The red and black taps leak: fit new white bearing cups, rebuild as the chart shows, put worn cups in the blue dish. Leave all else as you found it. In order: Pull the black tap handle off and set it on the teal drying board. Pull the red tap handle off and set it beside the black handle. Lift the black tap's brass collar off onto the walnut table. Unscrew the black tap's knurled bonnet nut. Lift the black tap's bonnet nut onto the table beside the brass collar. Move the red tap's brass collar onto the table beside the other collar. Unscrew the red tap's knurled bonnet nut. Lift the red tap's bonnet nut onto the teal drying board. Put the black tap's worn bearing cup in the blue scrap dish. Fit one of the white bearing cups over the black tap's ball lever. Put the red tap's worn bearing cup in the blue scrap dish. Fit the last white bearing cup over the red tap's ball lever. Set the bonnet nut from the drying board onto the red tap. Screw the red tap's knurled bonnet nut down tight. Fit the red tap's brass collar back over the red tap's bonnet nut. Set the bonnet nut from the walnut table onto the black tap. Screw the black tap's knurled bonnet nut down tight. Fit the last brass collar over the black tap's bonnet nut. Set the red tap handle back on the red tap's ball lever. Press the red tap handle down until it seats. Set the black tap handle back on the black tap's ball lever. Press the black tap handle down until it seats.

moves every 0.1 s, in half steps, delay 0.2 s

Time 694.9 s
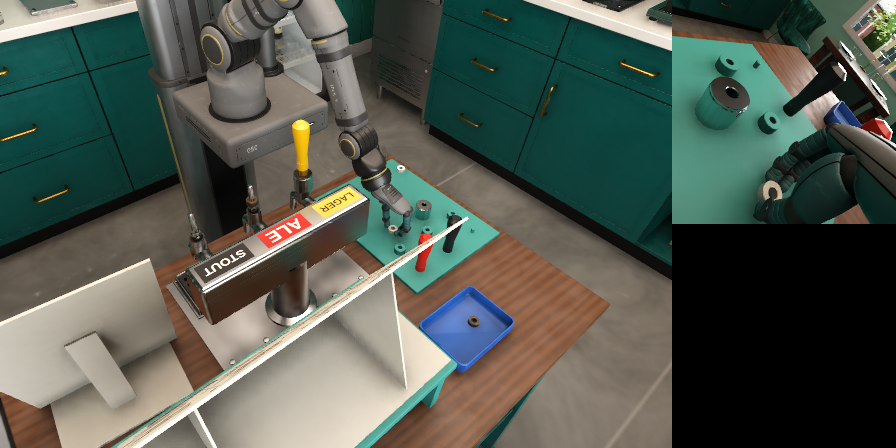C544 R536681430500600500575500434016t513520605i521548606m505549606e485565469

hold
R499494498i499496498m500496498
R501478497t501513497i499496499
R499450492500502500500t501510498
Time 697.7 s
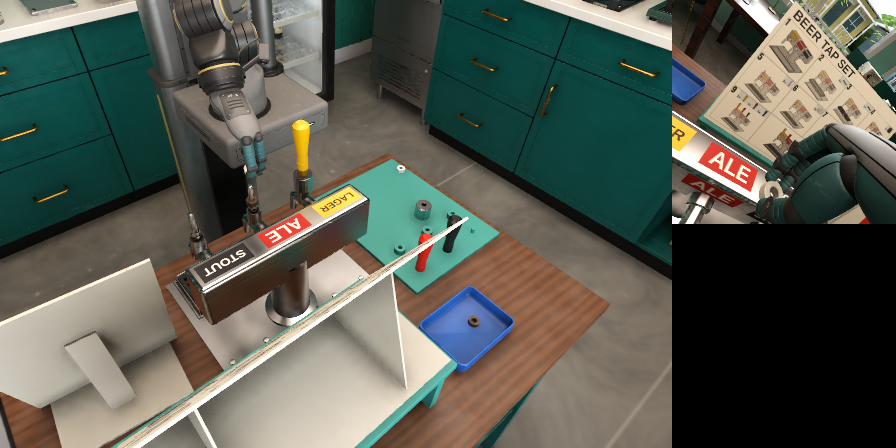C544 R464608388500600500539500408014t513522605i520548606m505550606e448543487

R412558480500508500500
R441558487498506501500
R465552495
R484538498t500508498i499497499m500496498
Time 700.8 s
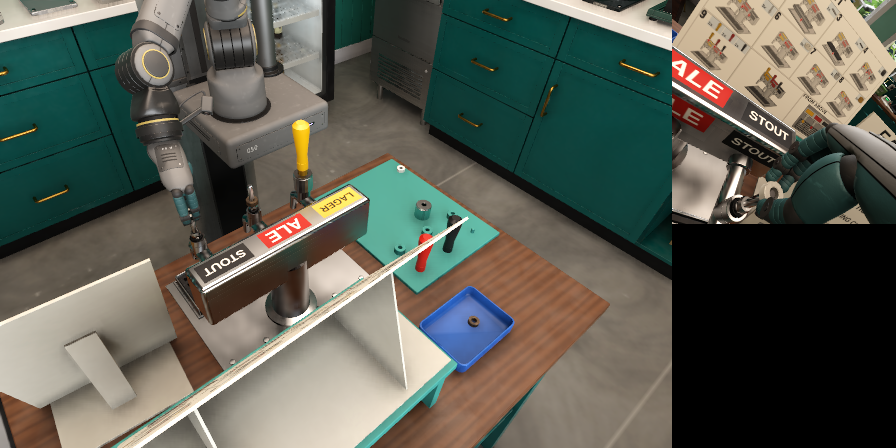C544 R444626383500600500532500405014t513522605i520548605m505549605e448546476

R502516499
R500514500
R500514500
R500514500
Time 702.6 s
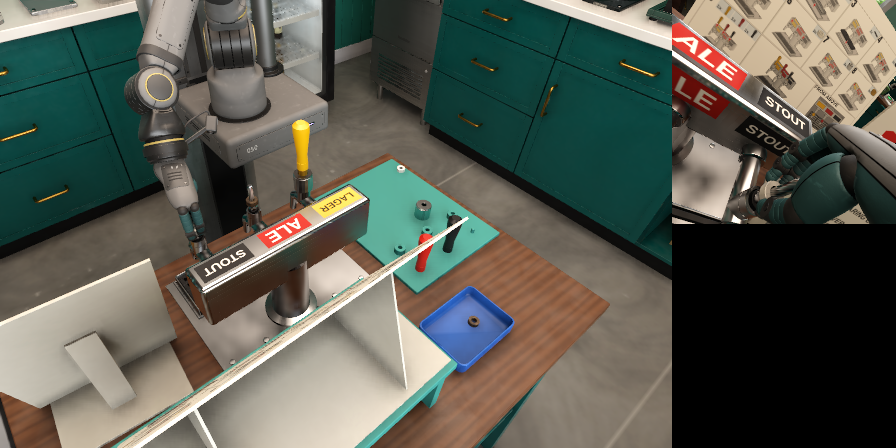C544 R445633383500600500532500405014t513522605i520548605m506549605e448548473

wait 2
Rt500505499i500498499m500498499
R499500498500498500500t500499500i500501500m500501500
hold
Rt500498500i500502500m500502500
Rt500498500i500502500m500502500
R502498499t500497500i500504500m500504500
R502486499500502500500t500493500i500512500m500510500
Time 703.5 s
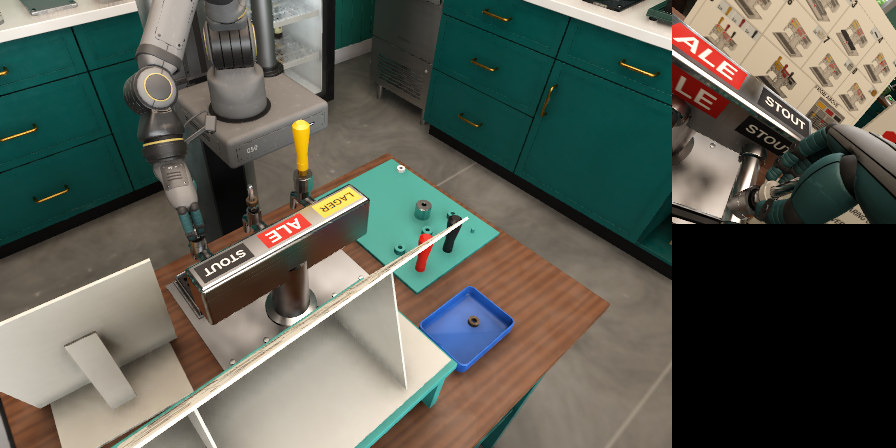C544 R444633383500600500533500406018t513520605i520550605m506551605e448548473

R502470499t500495500
R500450500t500498500
R500436500t500501500
R509430505
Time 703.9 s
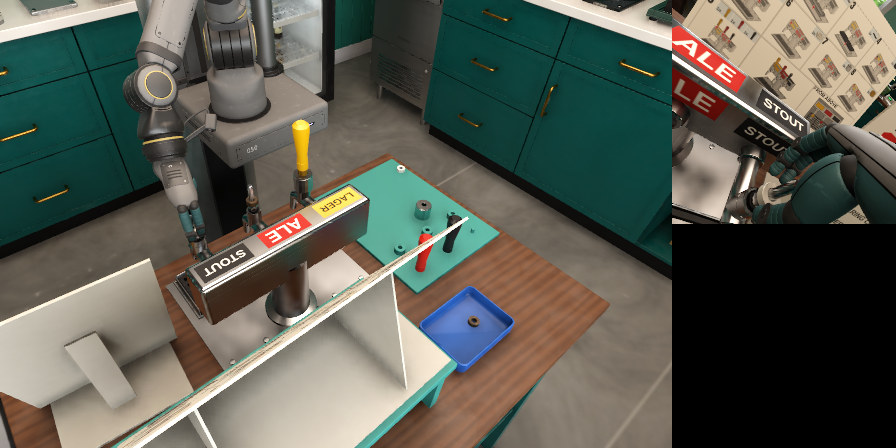C544 R445631383500600500532500405033t513515605i520560605m506560605e448547475

R517432515500496500500
R542438535500490500500
R563448554500484500500
R582468570500480500500
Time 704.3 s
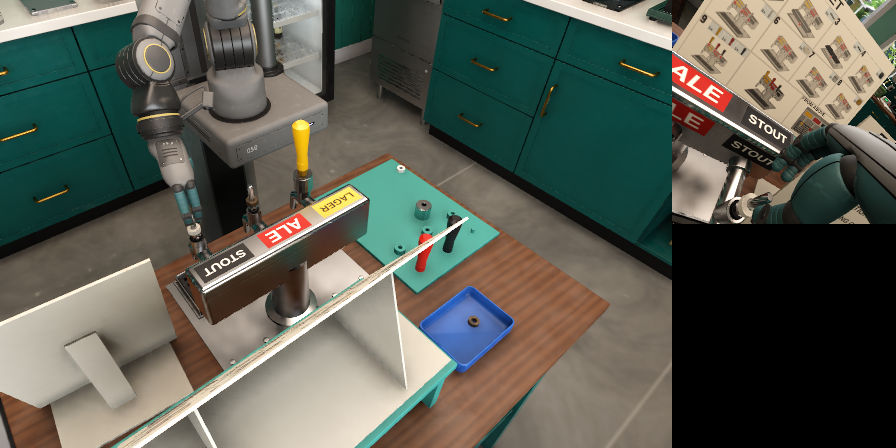C544 R447619385500600500534500406033t513516605i520562605m506562605e448545481

R588490574500478500500
R581512567502480499500
R565532554502484499500
R542550535
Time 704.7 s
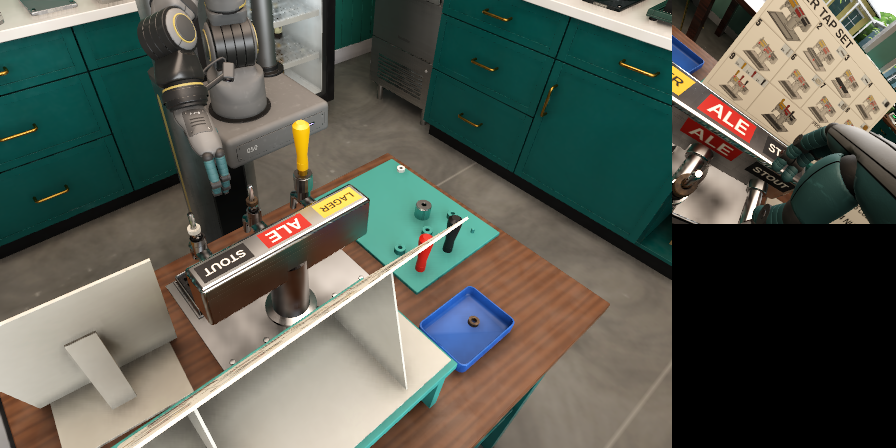C544 R460616396500600500544500410033t513516605i520562605m506562605e445542492

R525564518
R509572507
R503572501
R500562500
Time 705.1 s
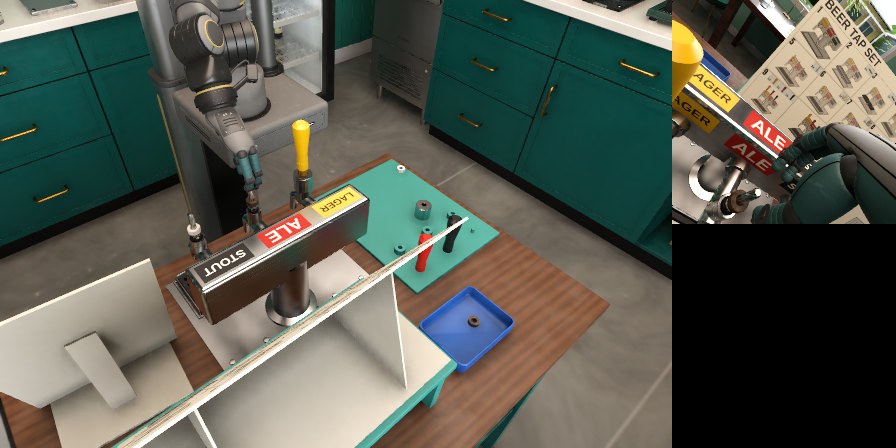C544 R465623400500600500547500412033t513516605i520562605m506562605e446542491

R498546501
R497528499
hold
hold
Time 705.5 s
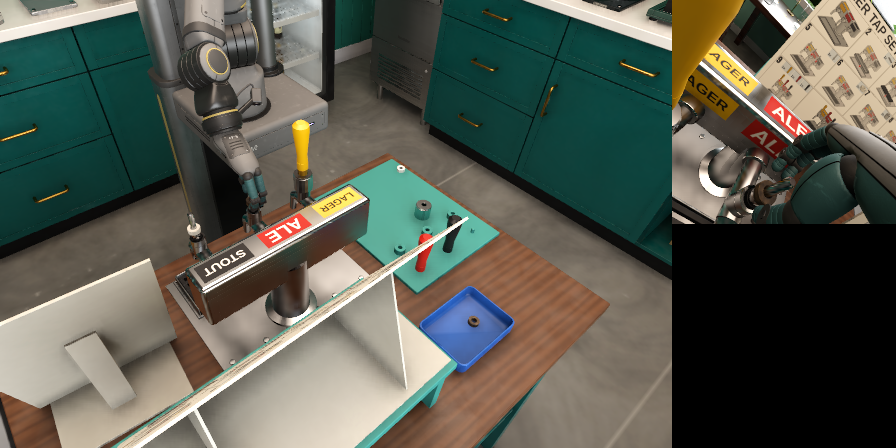C544 R465633401500600500547500412033t513516605i520562605m506562605e448543487

hold
hold
R503500501500498500500t500505499i500497500m500498500
R504500500t500507499i500495500m500495500
Ri500495500
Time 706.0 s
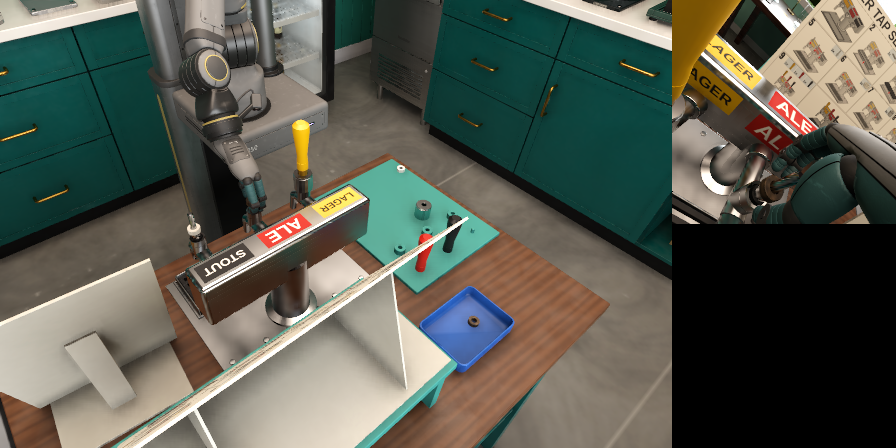C544 R465634401500600500548500412032t513517605i520562605m506561605e448543487

Ri500495500m500495500
Rt500503500i500495500m500495500
Ri500495500m500495500
Rt500503500i500495500m500495500
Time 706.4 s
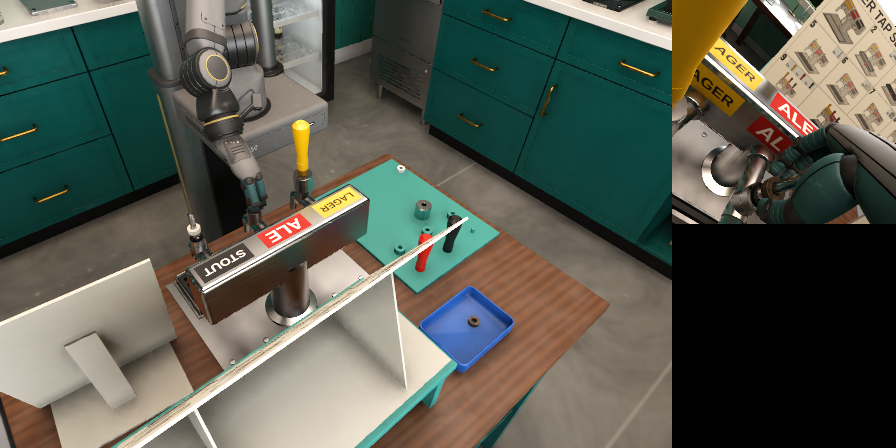C544 R466634401500600500548500412020t513523604i520555605m506555605e448543487

Rt499503500i500494500m500495500
Rt499498500i500494500m499500500
Rt500502499i499498499m499499499
Rt501508498i499498498m499497498
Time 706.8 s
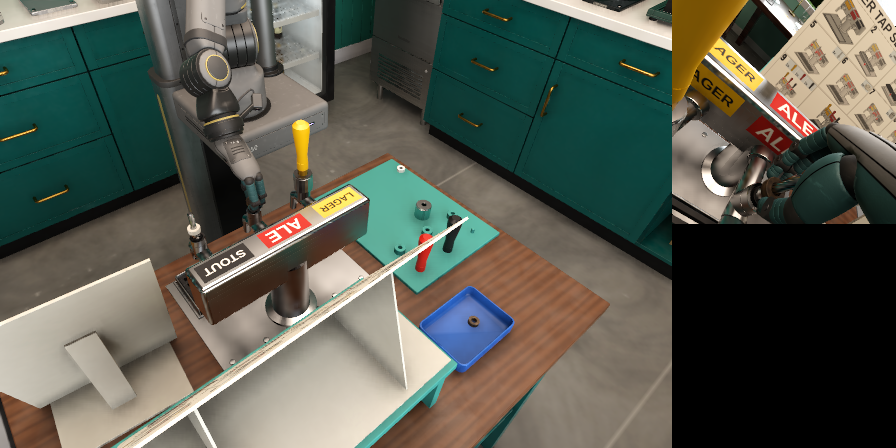C544 R466634401500600500548500412016t513523605i521550606m506552606e448543487

Ri499499499
Rt501507499
R502496499t501505499
R502484499i499497499
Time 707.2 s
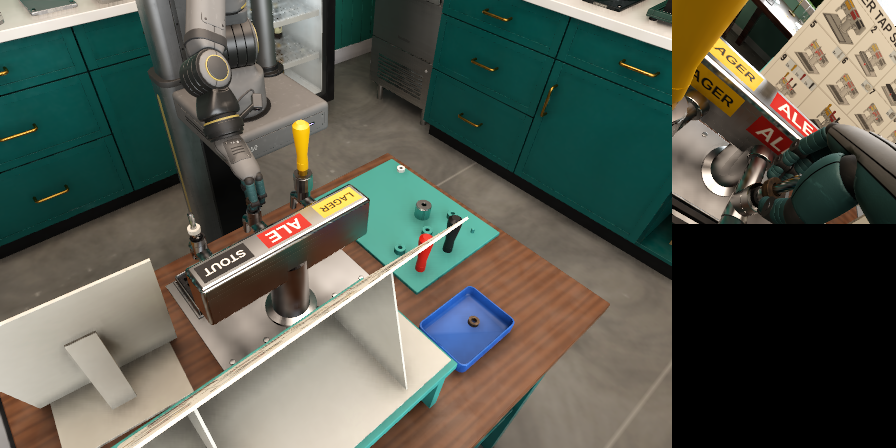C544 R466634401500600500548500412014t513524604i520551606m505551605e448543487

R502468499
R499452498
R499440498t500506499
R502438499
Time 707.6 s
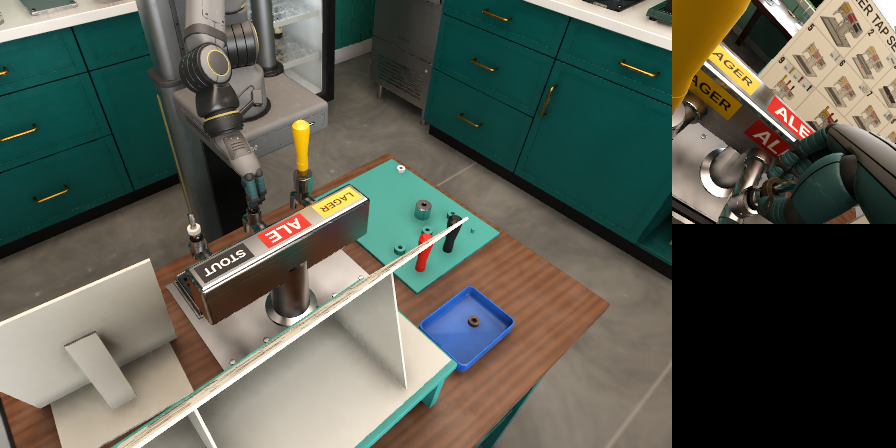C544 R466630401500600500548500412015t513524604i520551605m505551605e447543489

R512440497498500501500
R539448495497500499500
R568458492497500497500
R602470487495500498500t501507498
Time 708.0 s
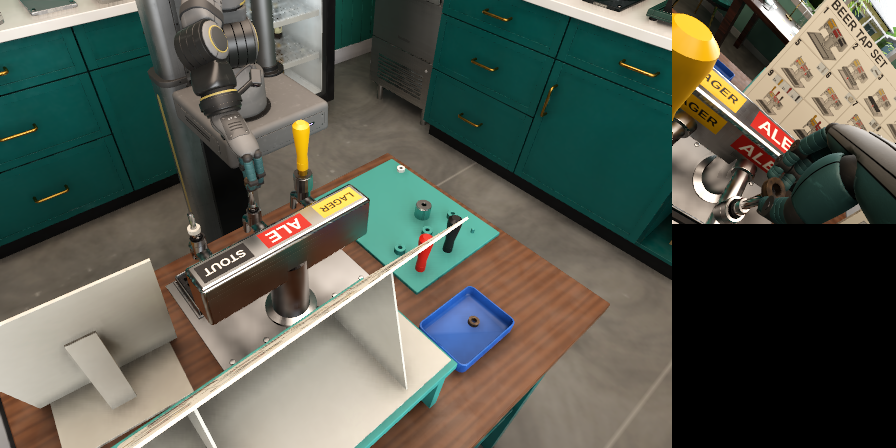C544 R468621401500600499548499412015t513524604i520551605m505551605e445542493

R624480480492500497500i500496499
R638494474490500496500
R644504472488500492500
R643516470488500492500i499496499m500497499
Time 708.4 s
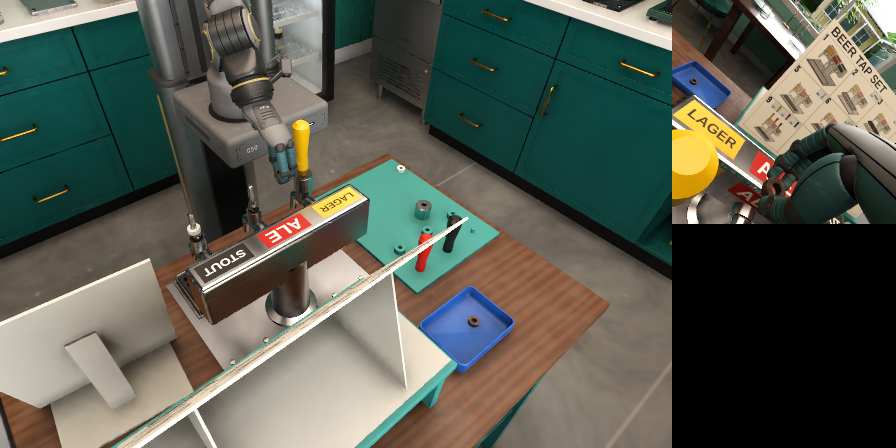C544 R488617397502600495548495412014t513524604i521551605m505552605e448543491

R644524467488500492500
R641534465488498492500
R639540461488498492500
R634548459486500493500
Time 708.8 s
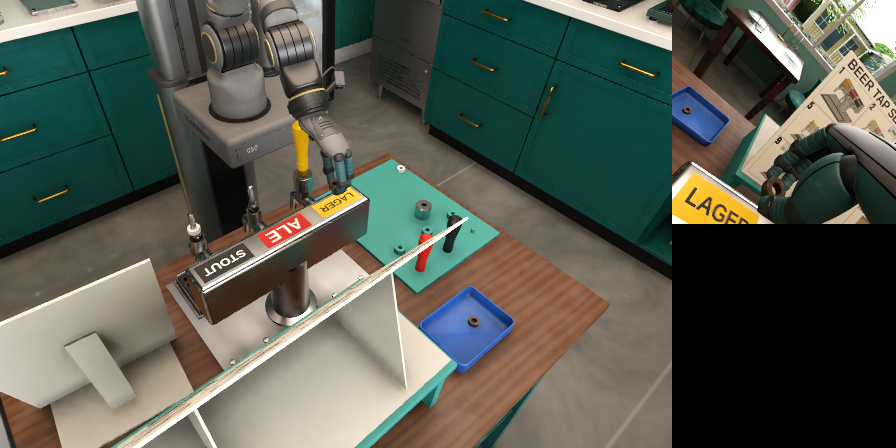C544 R507620392505599490548489413014t513524604i520551606m505552605e458545483

R629556456486500493500
R626564455486500493500
R621570453485500491500
R616578451485500491500
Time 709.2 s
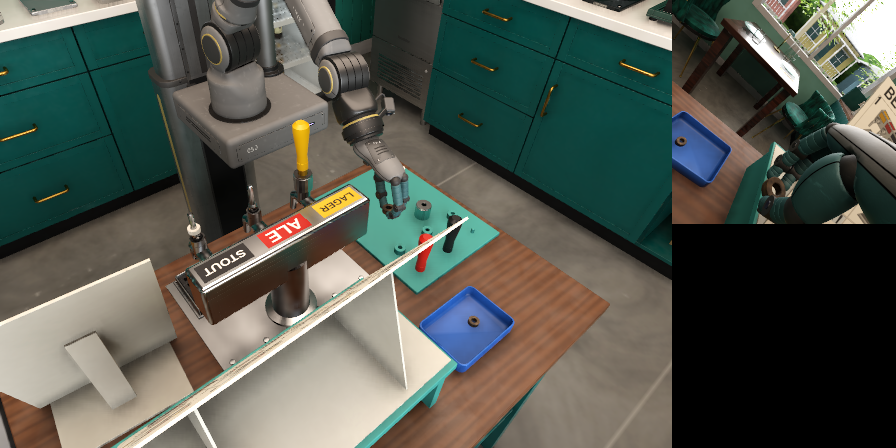C544 R531629384509598483547481414014t513524604i520551606m505552605e472553474

R609586449486500493500
R603594450486500493500
R596600450486500493500
R584606453486500493500
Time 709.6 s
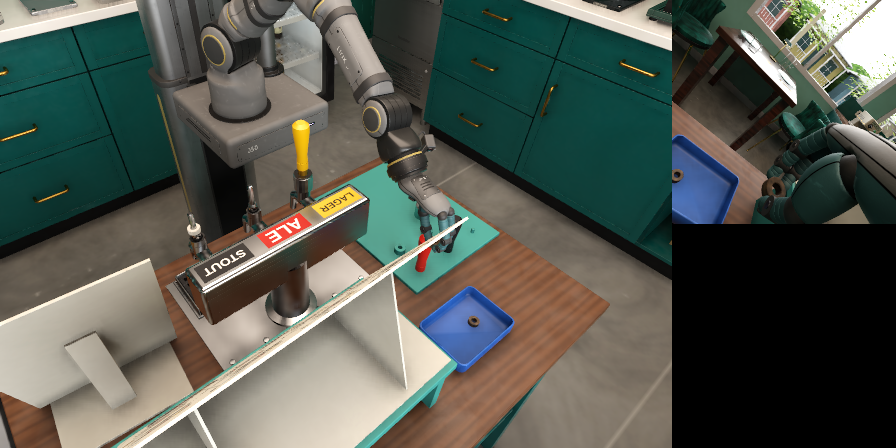C544 R549643376513596476546473415014t513524604i520551606m505552605e487568468

R573608457489500494500
R554604467491498495500
R537594479494498496500
R519574488
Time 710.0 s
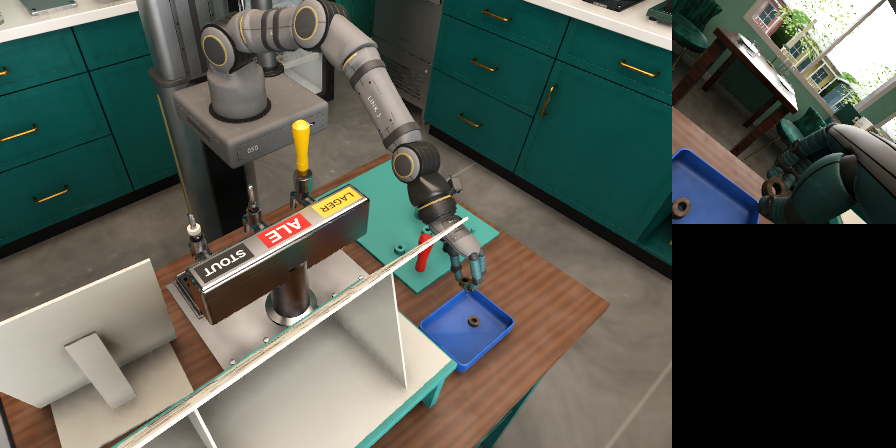C544 R559657370515595472546468417014t513524604i520551606m505552605e497590463

R508554493
R502532495497500499500
hold
hold
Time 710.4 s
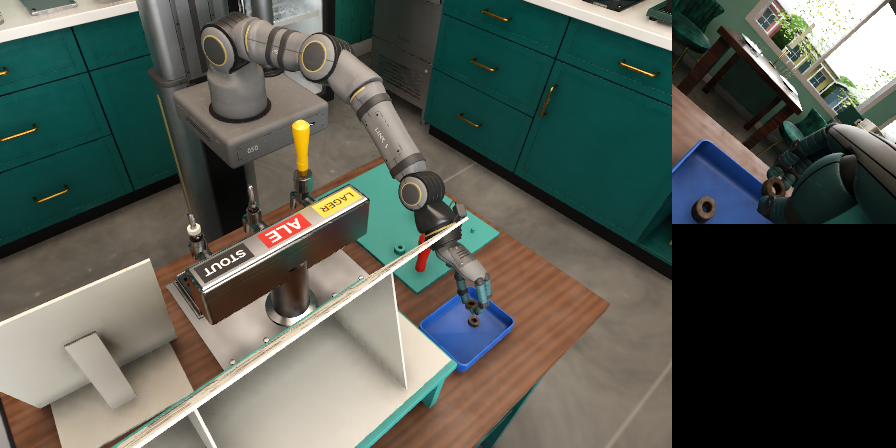C544 R562667369516594470546466418014t513524604i520551606m505552605e498601461

hold
R498500501
hold
hold
R497510499
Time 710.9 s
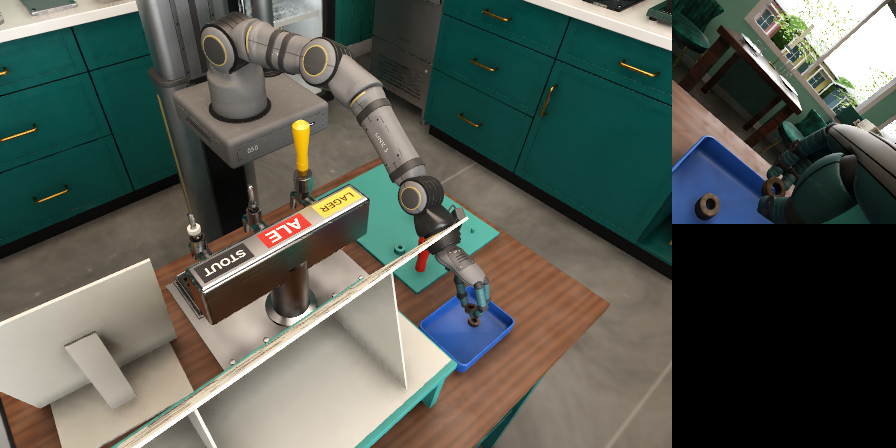C544 R562668369516594470546466418014t513524604i520551606m505552605e498601461

R496522500
R496538500
R496544500
R496542502500502500500
R498532501
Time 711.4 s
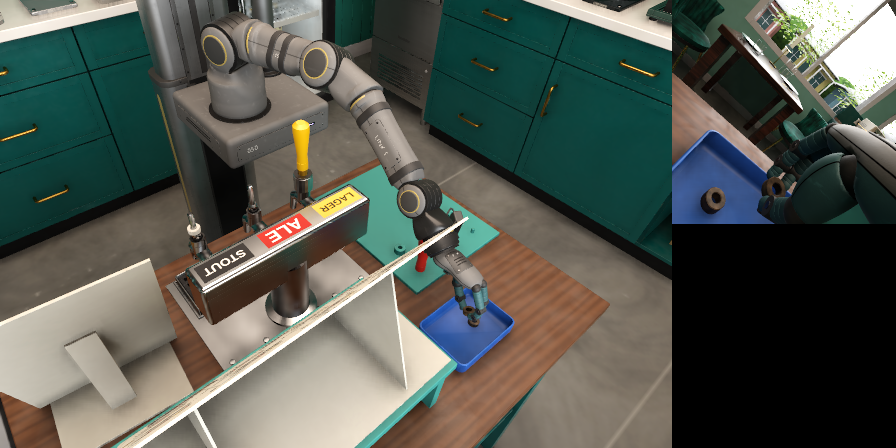C544 R562672369516594470546466418014t513524604i520551606m505552605e498605461

R498520501
hold
hold
hold
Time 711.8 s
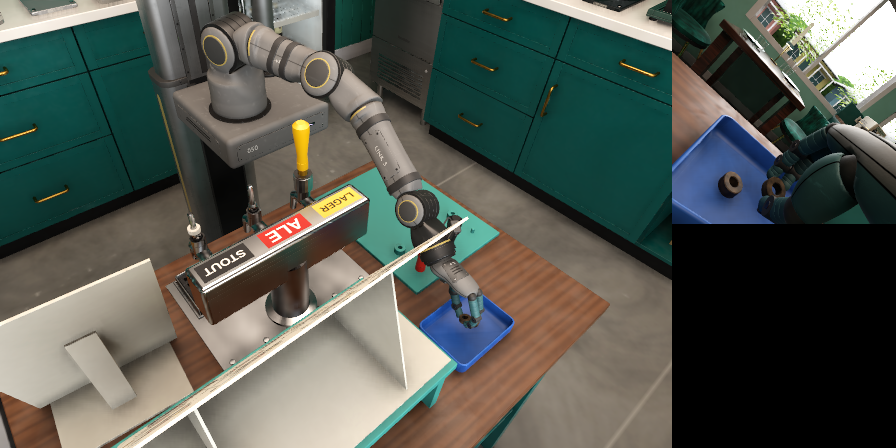C544 R561677369516594470545466417014t513524604i520551606m505552605e498609461

R500500500
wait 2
R499498498500498500500t500505499i499497499
Rt500502500i500499500m500499500
Rt500499500i500501500m500501500
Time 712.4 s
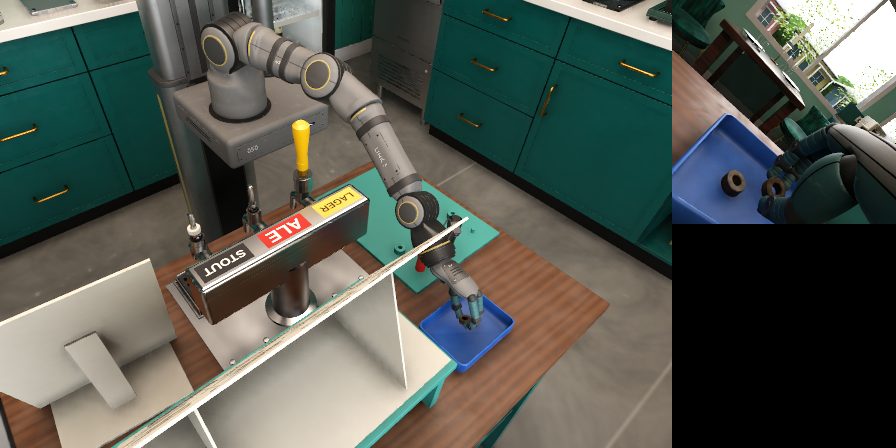C544 R562677369516594470545466418014t513524604i520551606m505552605e498609461

Rt500499500i500502500m500502500
Rt500498500i500502500m500502500
R498496501t500498500i500503500m500503500
R498484501t500494500i500507500m500506500
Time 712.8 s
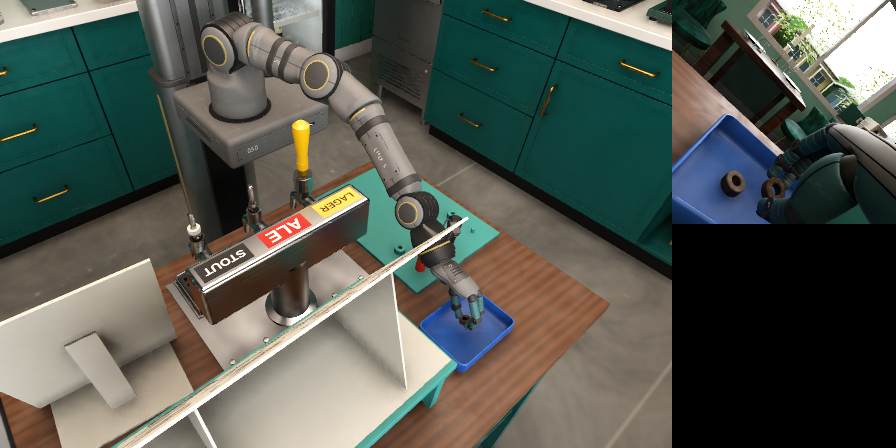C544 R562677369516594470546466418018t513523604i520553606m505553605e498609461

R498468501t500494500i500509500m500508500
R500448500500502500500t500496500
R502434504502502499500t500498500
R506424521505502502500
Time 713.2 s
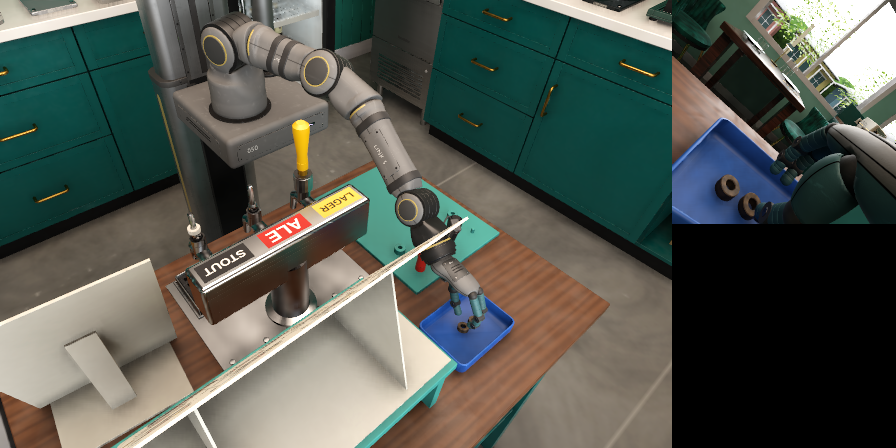C544 R561673369516594470545466418031t513517604i520561606m505561605e498605461

R511422543508500503500
R513428575514500507500
R511436601519500510500
R504448621525498514500
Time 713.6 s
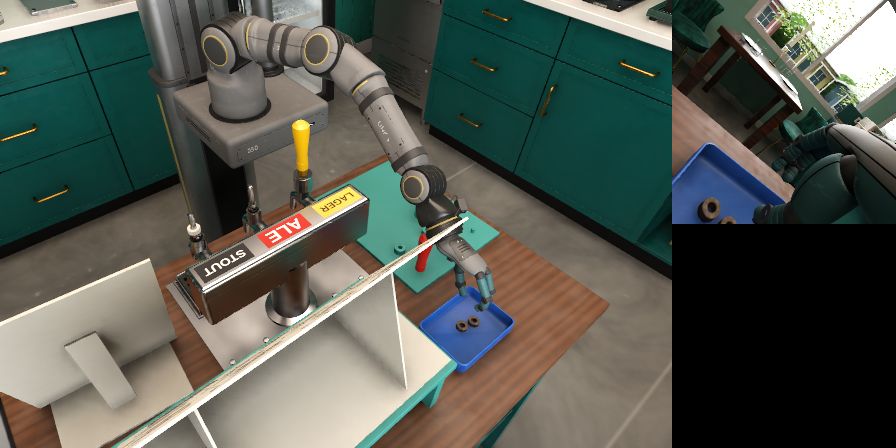C544 R563662374515595473545469416033t513517604i520562606m505562605e500594466

R497460631528496517500
R490472636528492517500
R486478637528488517500
R483484640523480514500
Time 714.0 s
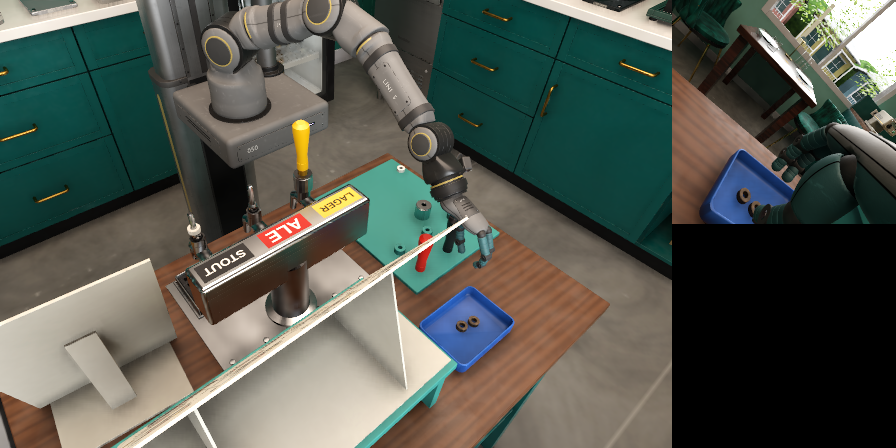C544 R563654397507599488549486414033t513517604i520562606m505562605e499579476

R480488642518474512500
R477494641513470510500
R475498642509466507500
R473502642506466504500
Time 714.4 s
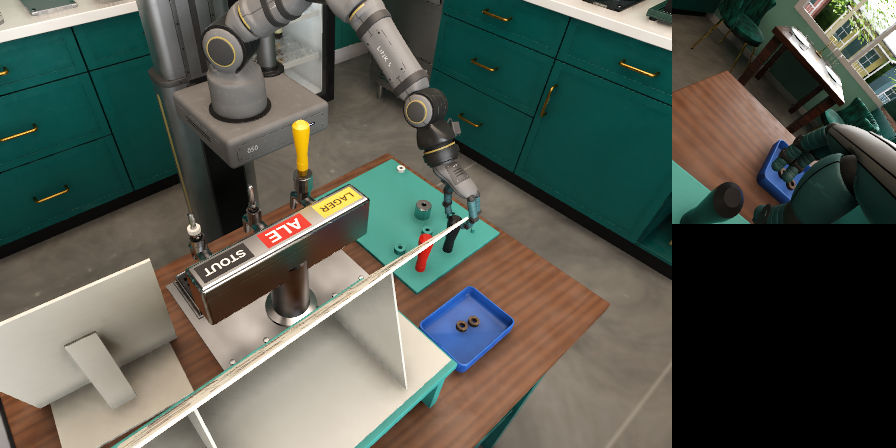C544 R560653419502600497561496421033t513517604i520562606m505562605e494566484

R473504641503464503500
R471508641503464503500
R470512639503464503500
R468518638501466502500
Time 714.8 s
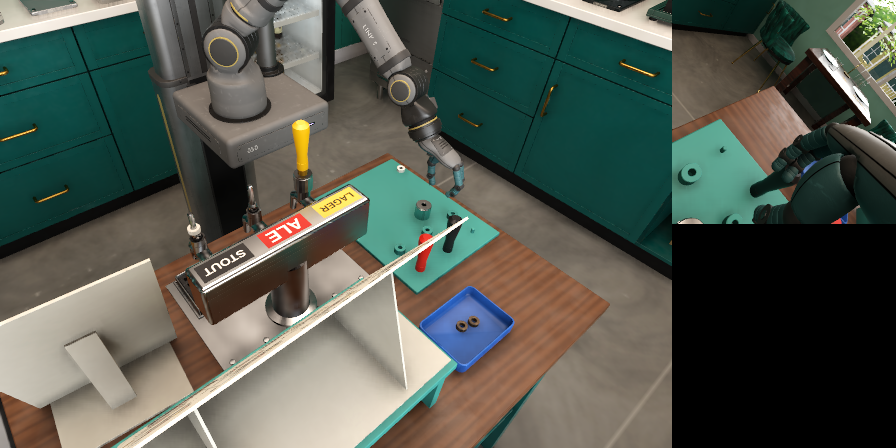C544 R557653439501600499574498432033t513517604i520562606m505562605e486557491

R468522638501466502500
R467526636501466502500
R468532634503466501500
R467540626503470501500
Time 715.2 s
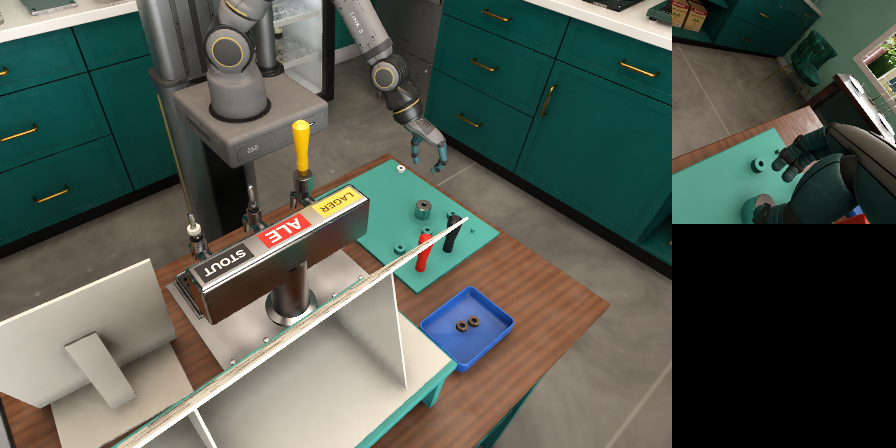C544 R552657464501600499586499449033t513517604i520562606m505562605e481552499

R470548613503476501500
R474556590501482502500
R481558566500486500500
R487552538
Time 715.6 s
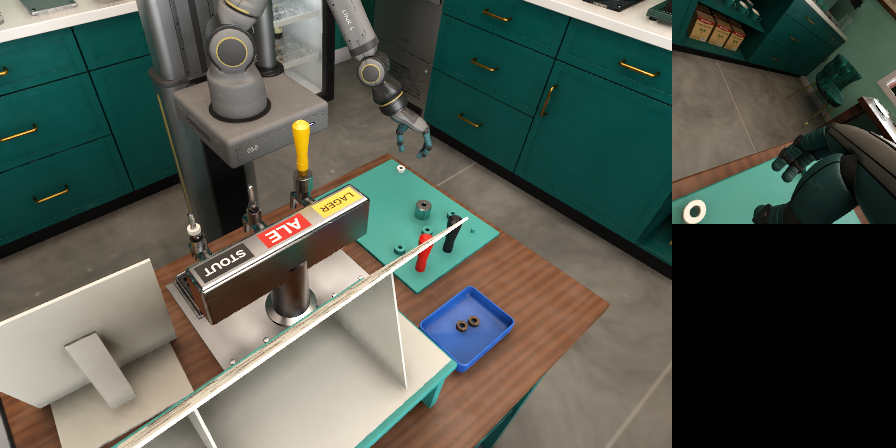C544 R548663480500600500592500460033t513517604i520562606m505562605e481552505

R494542517
R496528506
hold
hold
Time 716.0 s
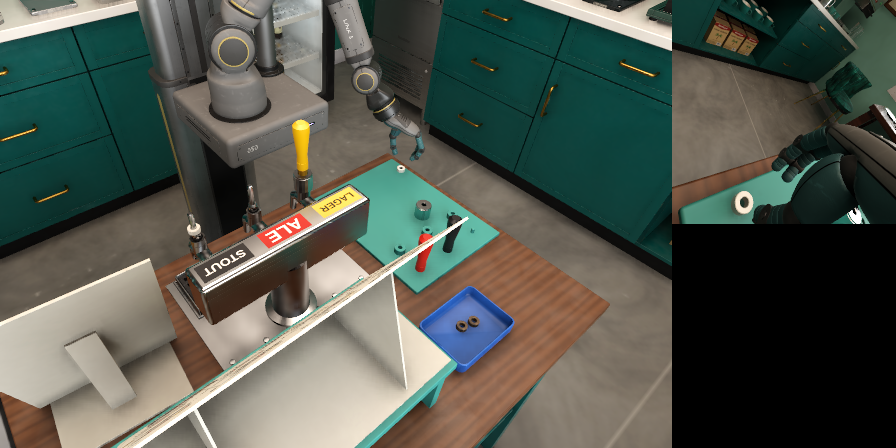C544 R546671485500600500593500464033t513517604i520562606m505562605e485556507

R499500498
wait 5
R498498496
hold
hold
hold
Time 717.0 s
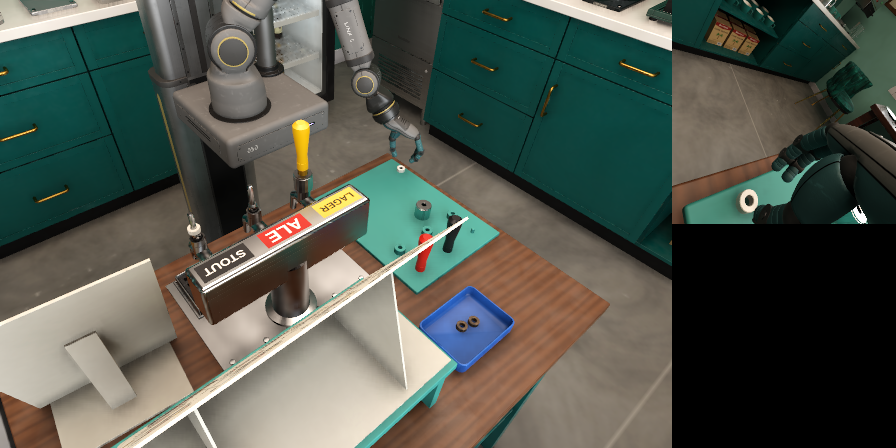C544 R546671485500600500593500464033t513517604i520562606m505562605e486556506

R498512501
R499524503
R499540503
R500546500
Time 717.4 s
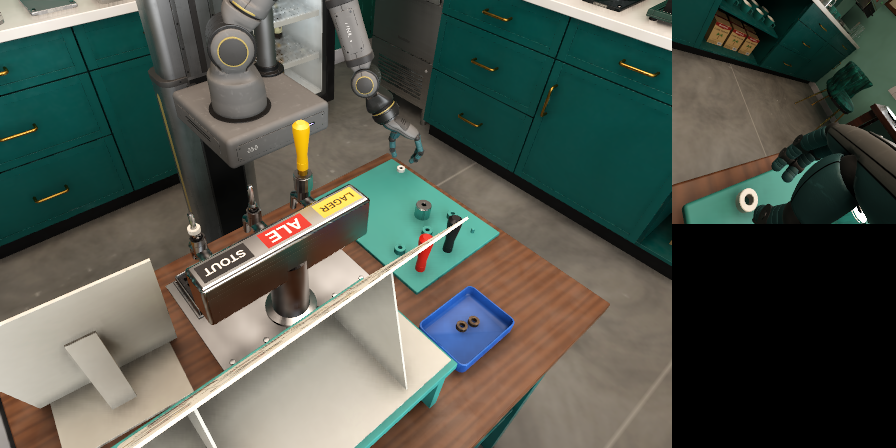C544 R546674485500600500593500463033t513517604i520562606m505562605e487557507

R497544499
R499536498
hold
R499510498
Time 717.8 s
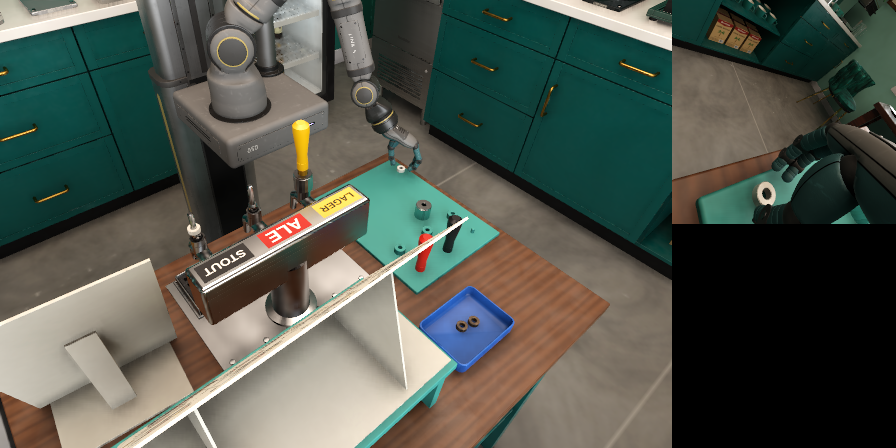C544 R546680485500600500593500464033t513517604i520562606m505562605e492562507

hold
hold
R497502499501500502500t500504500i500496500m500498500
Rt500506500i500494500m500495500
Ri500493500
